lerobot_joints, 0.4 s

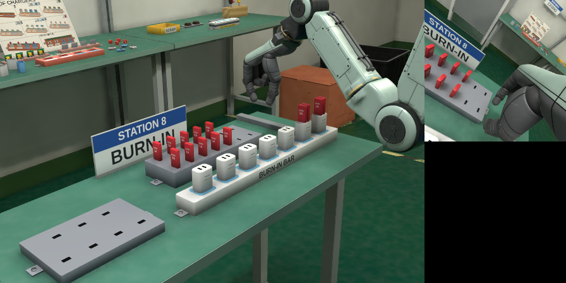R joints 28 10 123 4 -97 -6, 540 -206 151, -1 0 -100, 94 -35 -1, 18, tips 20 30 148, 20 82 150, 8 52 89, -13 49 79. Torso joints 677. Camera 119 976 540, 40 -84 -38, -91 -42 -3
{"j1.pos": 28.0, "j2.pos": 10.1, "j3.pos": 122.8, "j4.pos": 4.1, "j5.pos": -96.7, "j6.pos": -5.6, "grip.pos": 15, "thumb_x.pos": 19.8, "thumb_y.pos": 30.2, "thumb_z.pos": 148.1, "index_x.pos": 20.2, "index_y.pos": 82.0, "index_z.pos": 149.9, "middle_x.pos": 8.3, "middle_y.pos": 52.0, "middle_z.pos": 89.1, "ring_x.pos": -13.3, "ring_y.pos": 48.6, "ring_z.pos": 79.4, "t1.pos": 676.8}

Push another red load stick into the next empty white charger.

{"j1.pos": 18.7, "j2.pos": 17.0, "j3.pos": 109.0, "j4.pos": -0.6, "j5.pos": -89.1, "j6.pos": 0.6, "grip.pos": 16, "thumb_x.pos": 19.8, "thumb_y.pos": 30.3, "thumb_z.pos": 149.0, "index_x.pos": 19.9, "index_y.pos": 81.4, "index_z.pos": 149.8, "middle_x.pos": 8.2, "middle_y.pos": 52.4, "middle_z.pos": 88.6, "ring_x.pos": -13.3, "ring_y.pos": 48.6, "ring_z.pos": 79.8, "t1.pos": 676.8}
